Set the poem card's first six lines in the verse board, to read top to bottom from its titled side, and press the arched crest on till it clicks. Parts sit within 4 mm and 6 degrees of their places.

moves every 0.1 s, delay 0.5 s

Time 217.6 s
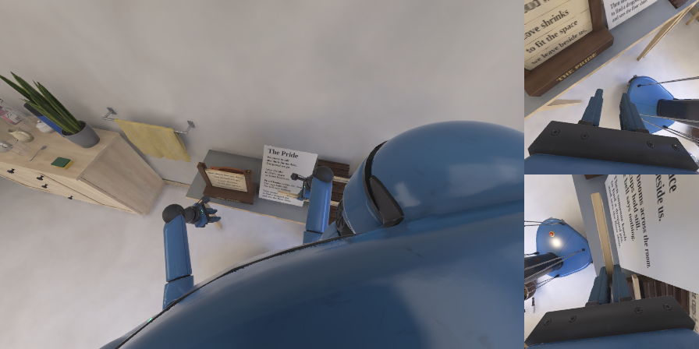C558 R543696343481598506525499597011e542650262 L446703321546585527550500413032e444649229

R448479510501500502500
R448480510
R449480512500500501500
R449480514
R449481516
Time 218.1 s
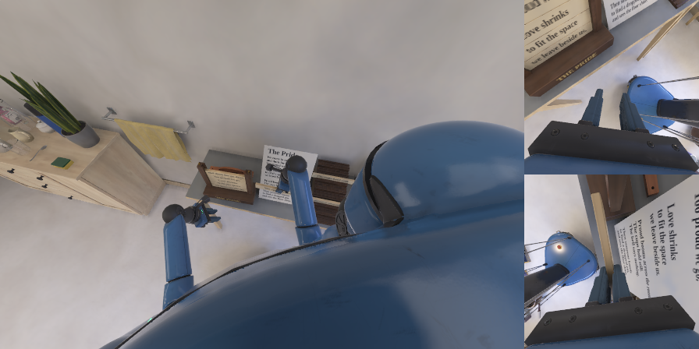C558 R515684348481598507525498597011e542650271 L446703321546585527550500413032e444649229

R450482517500499500500
R451483519
R452485521499498500500
R454489524499497500500
R458493525499497500500
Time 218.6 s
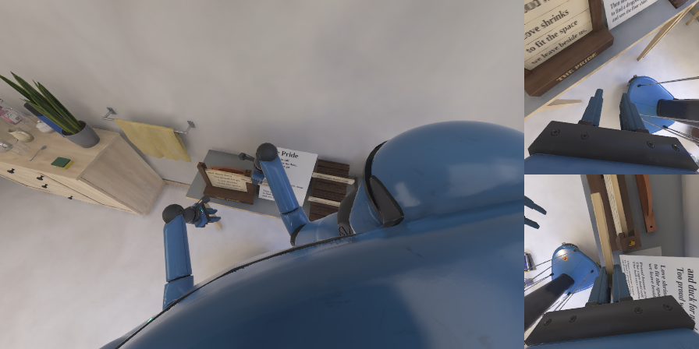C558 R488674355480598507525498597011e532647288 L446703321546585527550500413032e444649229

R468501520500498500500
R481507513500498500500
R491507506
R498505502
hold
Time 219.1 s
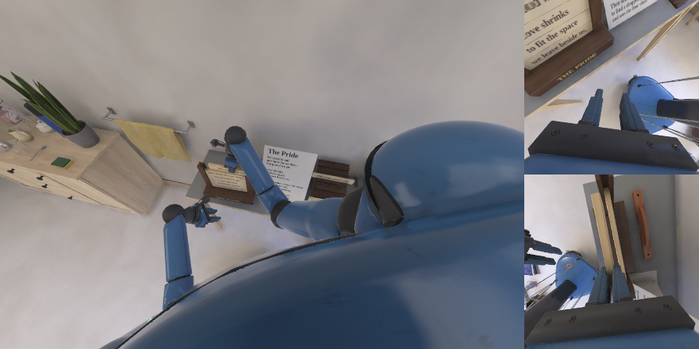C558 R461667367481598505521499598011e515638306 L446703321546585527550500413032e444649229

hold
hold
hold
R501503500
R502506500
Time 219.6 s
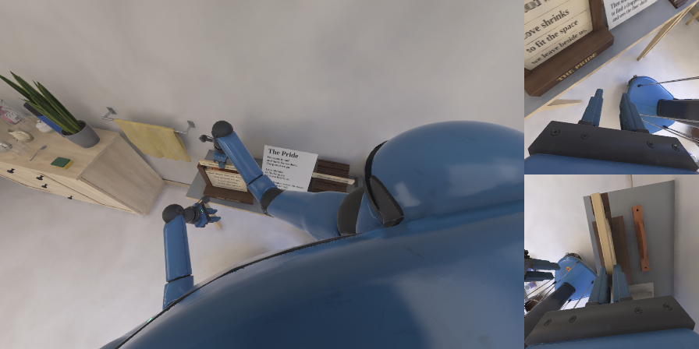C558 R454669372481598504519500598011e512635309 L446703321546585527550500413032e444649229

R501509500
R501510499
R500513499
R500516500
R500516500
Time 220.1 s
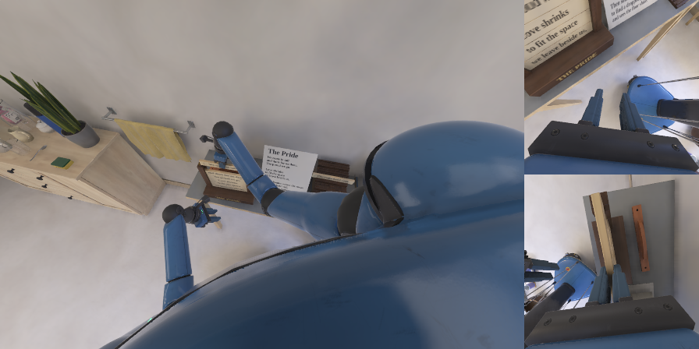C558 R454670372481598504519500598011e513635308 L446703321546585527550500413032e444649229

R500513500
R500508500
R500504500500500500517
hold
hold
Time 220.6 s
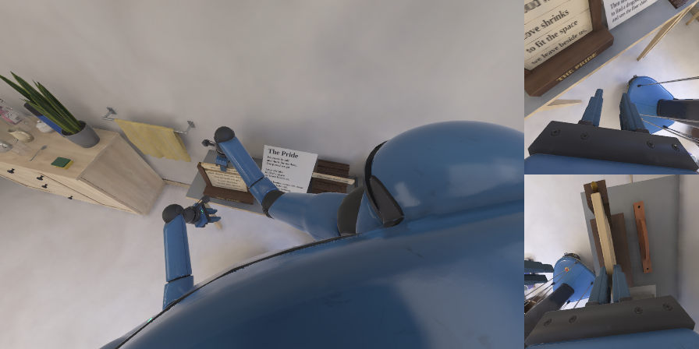C558 R454678372481598504519500598011e513636307 L446703321546585527550500413032e444649229

hold
hold
hold
hold
hold
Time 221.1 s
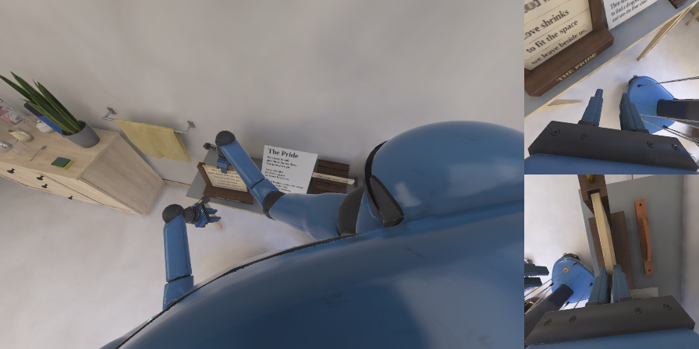C558 R454681372481598504519500598011e513636307 L446703321546585527550500413032e444649229

R500494499 L503494503
R502487499 L507487506
R511483498501500500500 L512477512
R523482496 L517467517
R538486493501501500500 L521460521
R548490492501502500500 L523457522
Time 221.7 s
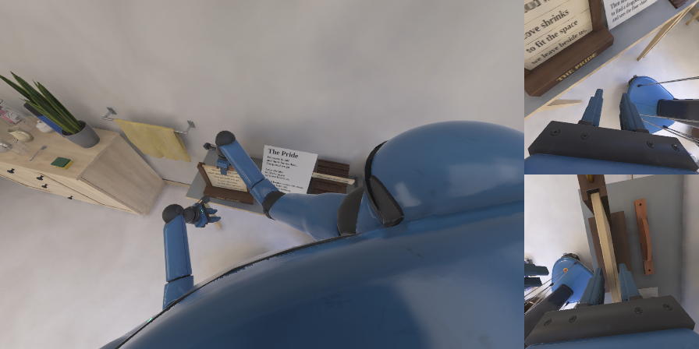C558 R454681372481598504519500598028e513636307 L446702321546585527550500413032e444649230

R553494490501502500500 L523457522
R553496489501502500500 L521460521
R552500488501502500500 L516468517
R552503487501501500500 L511477512
R551506486 L507486506
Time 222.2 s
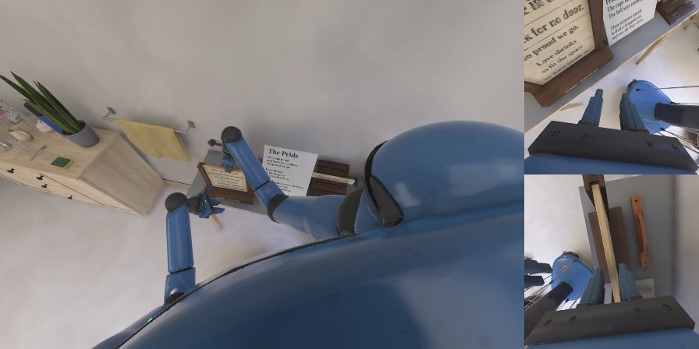C558 R467673369481598506520498598028e522641302 L455686330546585527550500414032e444648238

R550509484 L504493503
R549512482 L501497501
R549514481
R548515481
R548515481499499499500
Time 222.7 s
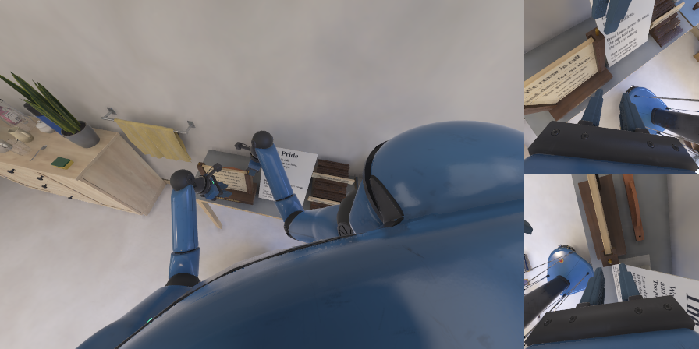C558 R495672363480598509523496597028e535648288 L464669339546585527550500414032e444645248

R548515481
R548515481499499499500
R549515480498498499500
R548515480
R546515481499499499500
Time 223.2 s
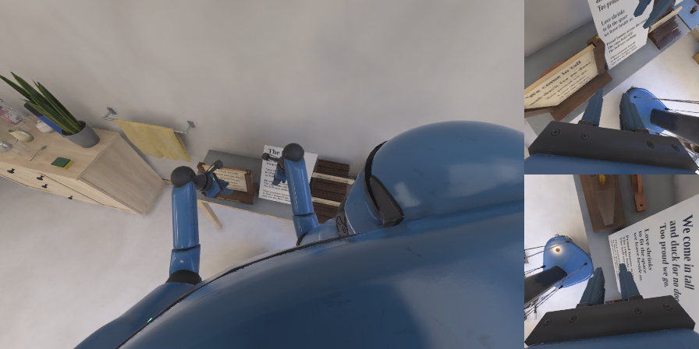C558 R522679353480598509523496597028e542650272 L464667339546585527550500413032e444645249

R544514482499499499500
R535511486499499499500
R525508490
R515504495499500499500
R508502498499500499500
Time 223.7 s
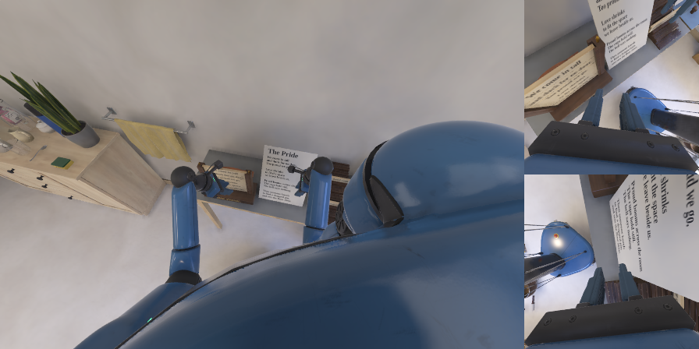C558 R548687342480598506520498598028e541650263 L464668339546585527550500413032e444645249

R503501499
hold
hold
hold
B501501499
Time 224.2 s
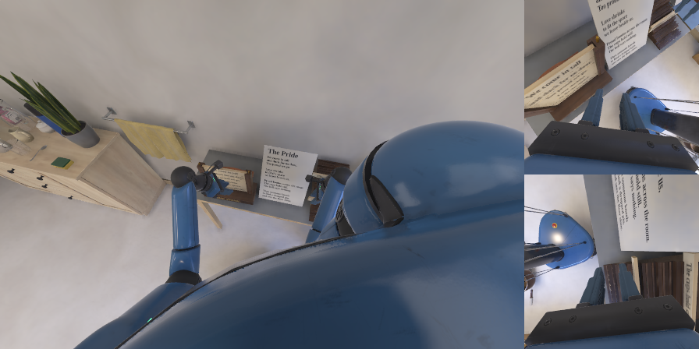C558 R563691336480598505519499598028e540650263 L464668339546585527550500413032e444645249

B504506494
B509512488
B514518482
B519523476
B523528470
B527533465
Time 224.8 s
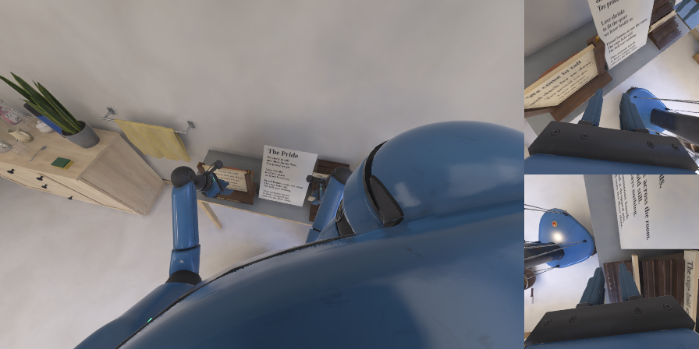C558 R563691336481598504519500598028e539650263 L464667339546585527550500413032e443645249

B531537460
B534541456
B536544453
B538546450
B540547449
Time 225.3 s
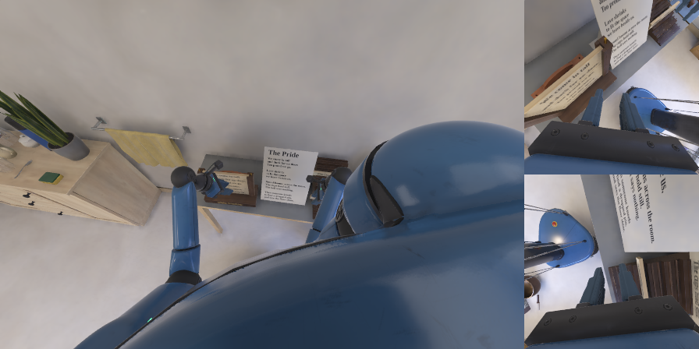C558 R563691336481598504519500598028e540650263 L464668339546585527550500413032e444645249

B541548448
B542549447
B541549448
B540548449
B538545451
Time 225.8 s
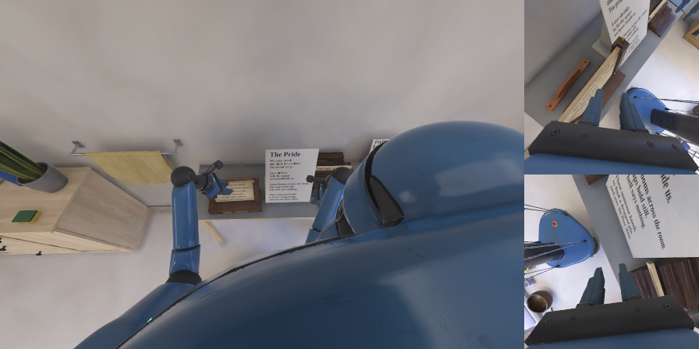C558 R563691336481598504519499598028e540650264 L465667340546585527550500413032e444645250

B535542454
B532539457
B529536461
B526532467
B522527472
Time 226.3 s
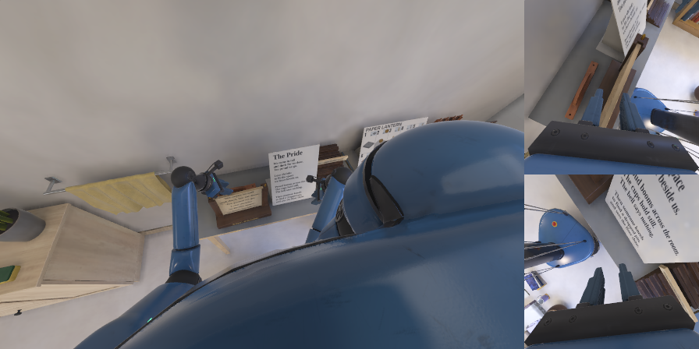C558 R563691336481598504519499598028e541650263 L465668340546585527550500413032e445645249

B517521477
B512516483
B507510490
B503504496
hold
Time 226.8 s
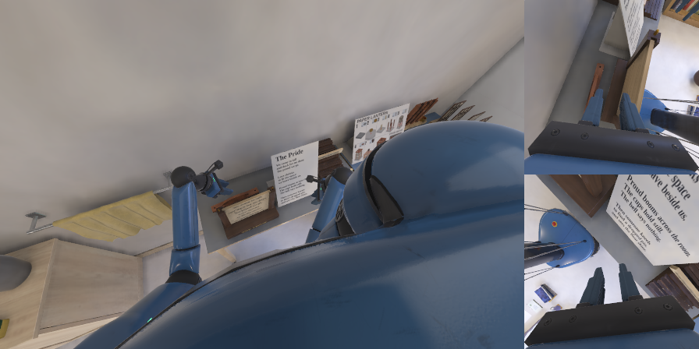C558 R563691336481598504519500598028e541650263 L465668339546585527550500413032e445645249

hold
hold
hold
hold
L499505501
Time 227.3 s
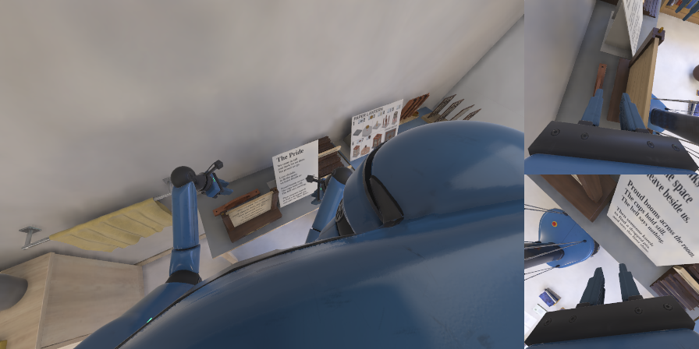C558 R563691336481598504519500598028e540650263 L465668339546585527550500413032e444645249

L500512503
L500522506
L500532509
L499540512
L498544513500501500500
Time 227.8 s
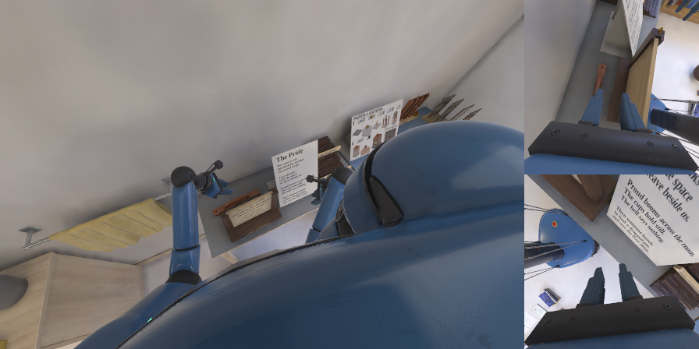C558 R563691336481598504519500598028e540650263 L465668340546585527550500413032e445645249

L497546513
L497546514
L498543513501500500500
L499539511
L499530508
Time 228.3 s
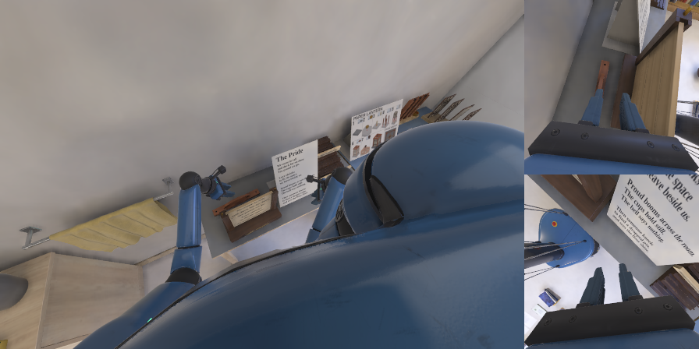C558 R563691336481598504519500598028e540650263 L464687345546585526549499413032e444645251

L499520506
L499511504
L500505502
L500502500
L500500500
